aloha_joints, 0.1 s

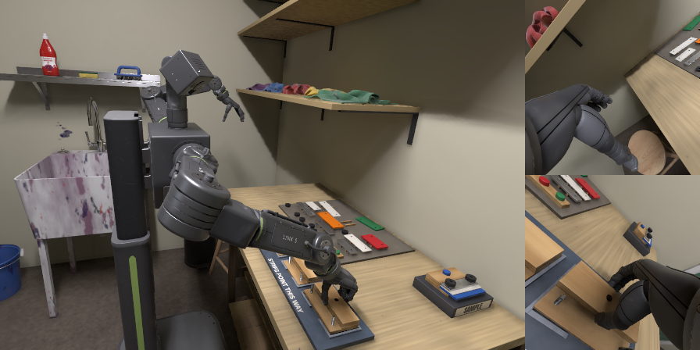R joints 60 108 -89 116 67 -27 28, 368 -491 48, -1 0 -100, 100 -7 -1, 41, tips 13 11 104, 19 64 105, 5 64 105, -8 36 47, -18 35 43. L joints 39 119 -17 110 115 -68 10, 378 448 373, 0 0 -100, -100 0 0, 81, tips 13 10 103, 18 -89 104, 3 -90 105, -11 -90 102, -24 -88 86. Torso joints 672. Base. Camera -57 -939 559, 39 87 -31, 92 -39 6
[0.677, 2.083, -0.293, 1.912, 2.003, -1.190, 0.171, 1.00, 0.013, 0.010, 0.103, 0.018, -0.089, 0.104, 0.003, -0.090, 0.105, -0.011, -0.090, 0.102, -0.024, -0.088, 0.086, 1.055, 1.878, -1.551, 2.032, 1.166, -0.477, 0.493, 0.51, 0.013, 0.011, 0.104, 0.019, 0.064, 0.105, 0.005, 0.064, 0.105, -0.008, 0.036, 0.047, -0.018, 0.035, 0.043, 0.672, 0.000, 0.000, 0.000]

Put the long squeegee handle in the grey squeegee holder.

[0.679, 2.083, -0.295, 1.912, 2.003, -1.190, 0.171, 1.00, 0.013, 0.010, 0.103, 0.018, -0.089, 0.104, 0.003, -0.090, 0.105, -0.011, -0.090, 0.102, -0.024, -0.088, 0.086, 1.055, 1.886, -1.539, 2.039, 1.179, -0.487, 0.483, 0.32, 0.015, 0.031, 0.101, 0.019, 0.055, 0.103, 0.005, 0.055, 0.103, -0.008, 0.036, 0.047, -0.018, 0.034, 0.044, 0.672, 0.000, 0.000, 0.000]
